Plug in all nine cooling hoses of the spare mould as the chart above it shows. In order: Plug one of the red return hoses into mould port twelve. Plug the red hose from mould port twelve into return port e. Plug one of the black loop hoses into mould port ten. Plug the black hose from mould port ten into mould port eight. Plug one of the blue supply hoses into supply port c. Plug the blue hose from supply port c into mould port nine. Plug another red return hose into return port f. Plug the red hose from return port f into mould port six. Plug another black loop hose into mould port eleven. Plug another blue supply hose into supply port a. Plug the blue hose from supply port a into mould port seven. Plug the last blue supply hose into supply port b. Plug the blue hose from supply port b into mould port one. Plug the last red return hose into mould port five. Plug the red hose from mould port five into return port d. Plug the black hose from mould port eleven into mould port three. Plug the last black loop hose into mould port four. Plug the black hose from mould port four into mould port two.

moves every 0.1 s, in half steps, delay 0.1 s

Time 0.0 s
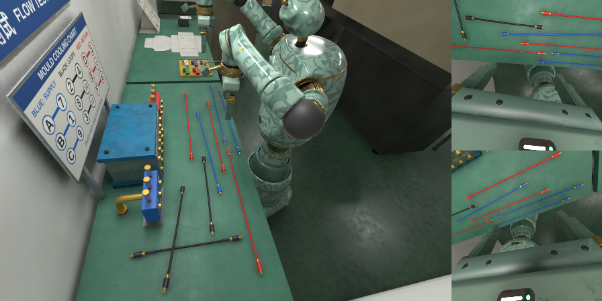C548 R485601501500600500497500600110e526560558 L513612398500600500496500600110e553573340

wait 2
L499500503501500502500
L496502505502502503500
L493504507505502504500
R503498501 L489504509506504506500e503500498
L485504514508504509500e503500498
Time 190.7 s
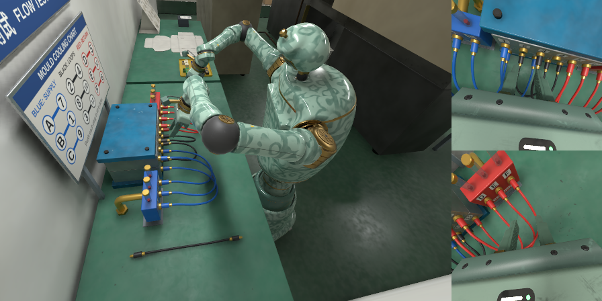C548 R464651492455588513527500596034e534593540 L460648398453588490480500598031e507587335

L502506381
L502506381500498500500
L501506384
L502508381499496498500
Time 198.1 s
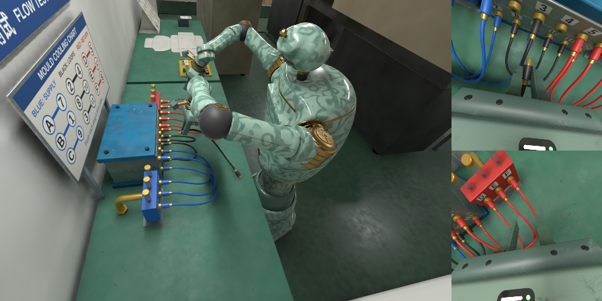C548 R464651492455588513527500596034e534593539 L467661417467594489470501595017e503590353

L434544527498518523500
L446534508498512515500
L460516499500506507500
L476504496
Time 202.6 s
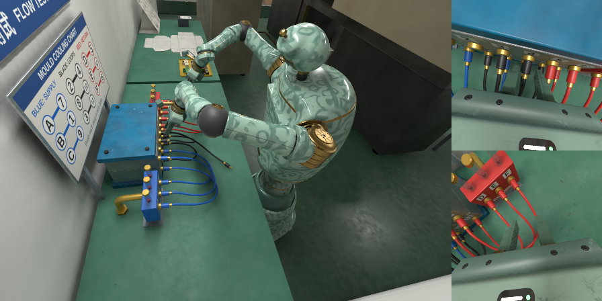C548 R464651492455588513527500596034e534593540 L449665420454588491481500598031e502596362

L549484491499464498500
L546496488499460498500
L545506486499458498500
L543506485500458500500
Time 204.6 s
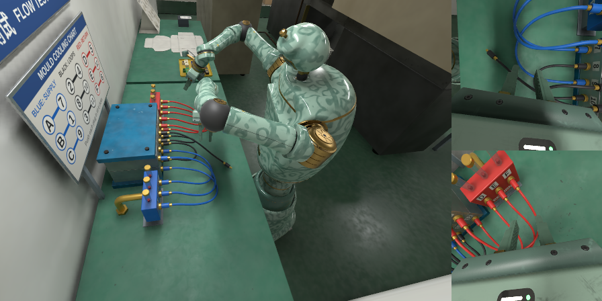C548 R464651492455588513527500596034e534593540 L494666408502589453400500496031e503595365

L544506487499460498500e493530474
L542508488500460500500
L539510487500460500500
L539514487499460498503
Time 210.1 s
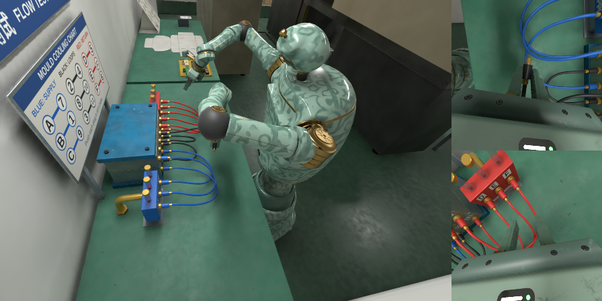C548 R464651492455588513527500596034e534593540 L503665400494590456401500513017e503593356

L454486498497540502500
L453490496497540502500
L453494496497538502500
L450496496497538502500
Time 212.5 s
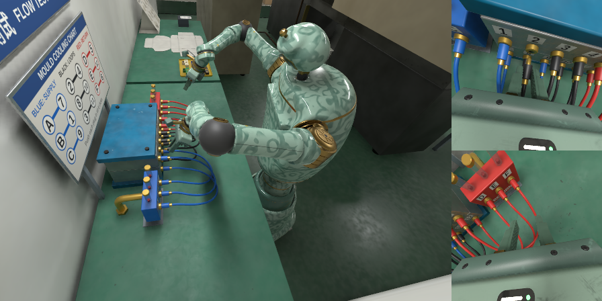C548 R464651492455588513527500596034e534593539 L457669397446583489481500598017e505591340

L479498497502502499500
L479498497
L479500497
L476498496
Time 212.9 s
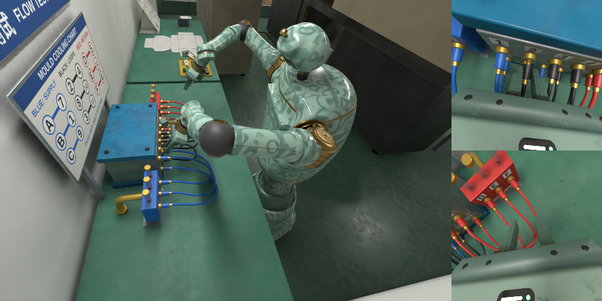C548 R464651492455588513527500596034e534593539 L453669396447584490482500598017e504592340

L474500495
L471500495
L471500495
hold
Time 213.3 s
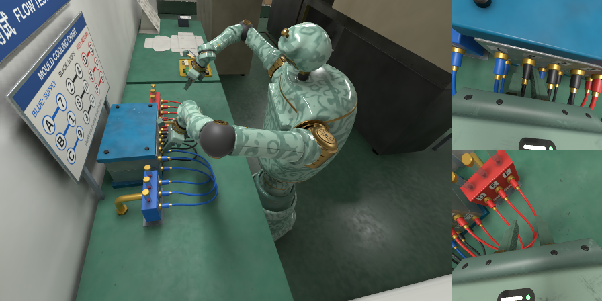C548 R464651492455588513527500596034e534593539 L451669395448585490482500598017e504593340

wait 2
L485500498
L492500498
L498500501
L504500502500502504500
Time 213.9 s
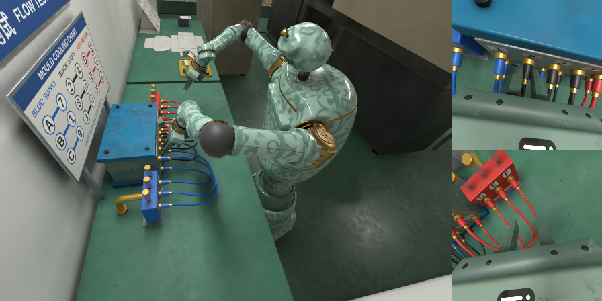C548 R464651492455588513527500596034e534593539 L451669396447584490482500598017e504593340

hold
hold
hold
R512498523500510500500 L501500502500500500513
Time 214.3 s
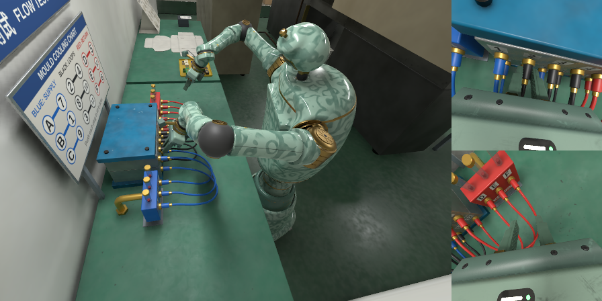C548 R463651492455588513527500596034e534593539 L451669395446583490482500598017e504593340

R523498549500520500500
R534500573500530500500
R539500586500536500500 L500498500
R542498590500540500500
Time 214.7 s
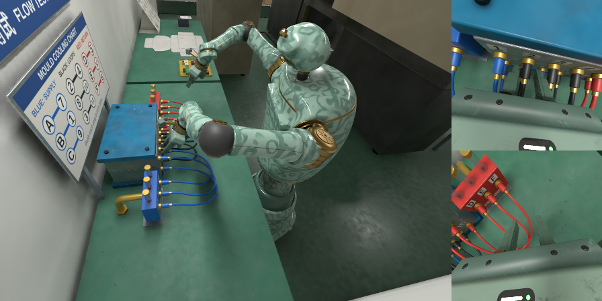C548 R468651501457588519539500592034e540594543 L451669396446583490482500598030e504593340

R542498594500540500500 L504492500
R542498594500540500500 L518476503
R543498591502540499500 L532458502
R539500577502534499500 L544442487501498497500
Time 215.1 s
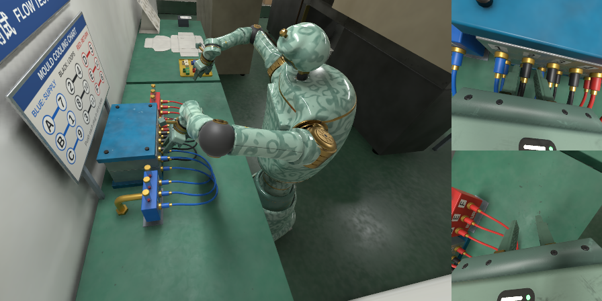C548 R476651520463588529563501577034e552599550 L452667396446583491482500598030e505591339

R528498560502526499500 L551434468501496497500
R517498534502516499500 L552432447501494497500
R507498512 L551436431500494496500
L550438422500494493500
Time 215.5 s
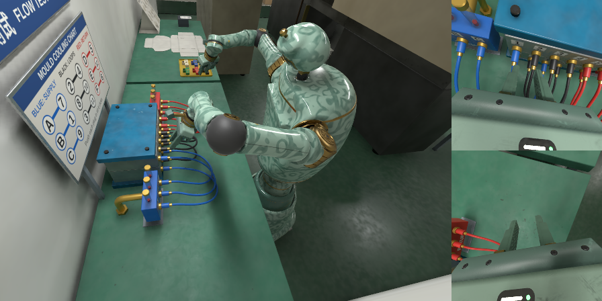C548 R482651532470589535577500564034e559604552 L462654390447584490480499598030e510581331

L548438421500492493500
L540436421501492494500
L531436417501492494504
L508438415500490493500
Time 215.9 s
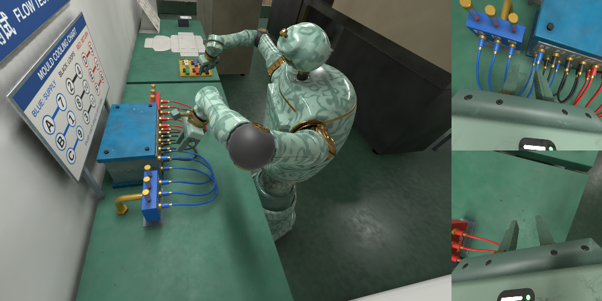C548 R482651533471589536577500564034e559604552 L471641374450586488476499597030e523574315

L486442417500490493500
L466456434499492494500
L460472454500494496500
L471486476
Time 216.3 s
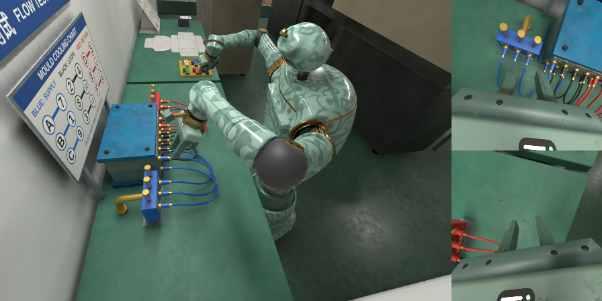C548 R482651533470588536577500564034e559604552 L469630358455588486470499595034e533572305

hold
hold
hold
hold
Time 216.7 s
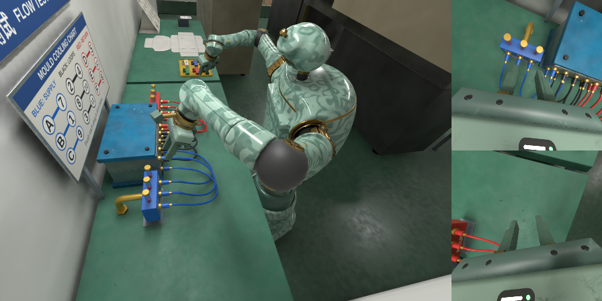C548 R482651533471588536577500564034e559604552 L466628355456589486469500595034e533572305

R500500500
hold
hold
hold
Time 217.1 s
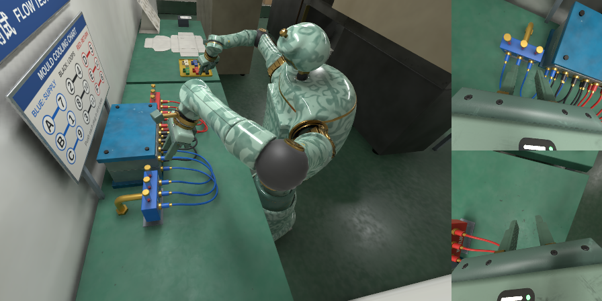C548 R482651533471588536577500564034e559604552 L466628355456589485469500595034e533572305

hold
hold
hold
hold
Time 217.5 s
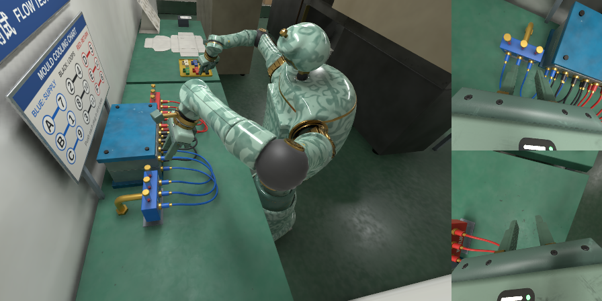C548 R482651533471588536577500564034e559604552 L466628355456589485469500595034e533572305

done
